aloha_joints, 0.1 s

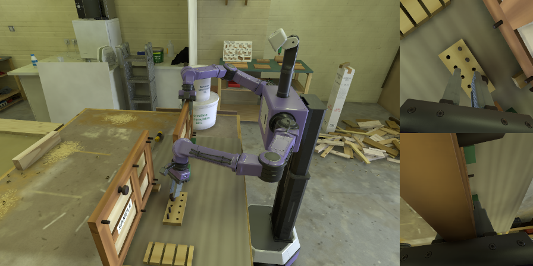R joints 112 19 83 72 95 94 114, 554 11 284, 0 38 -93, -100 0 0, 28. L joints 94 73 88 91 46 102 31, 544 482 136, 18 18 -97, 71 -71 0, 22. Torso joints 787. Base. Camera 363 1205 866, 9 -86 -51, -100 -10 0
[1.632, 1.280, 1.535, 1.580, 0.809, 1.778, 0.544, 0.23, 1.961, 0.336, 1.441, 1.257, 1.660, 1.649, 1.983, 0.30, 0.787, 0.000, 0.000, 0.000]

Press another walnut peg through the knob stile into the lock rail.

[1.615, 1.261, 1.532, 1.550, 0.817, 1.750, 0.549, 0.23, 1.935, 0.338, 1.442, 1.258, 1.664, 1.625, 1.985, 0.19, 0.786, 0.000, 0.000, 0.000]
